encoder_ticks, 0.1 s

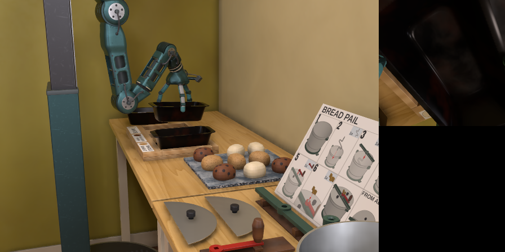R joints -11 -1 143 14 -108 168, 339 77 150, -6 -2 -100, -84 -53 6, 146, tips 0 -81 152, 76 44 150, -65 38 153. Torso joints 685. Base. Camera -112 -1732 529, 26 93 -24, 96 -27 -1
1920,2041,3678,2206,822,3956,146,0,-81,152,76,44,150,-65,38,153,685,0,0,2048

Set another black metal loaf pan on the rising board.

1931,1947,3679,2187,911,3945,132,0,-80,152,64,37,154,-56,32,156,685,0,0,2048
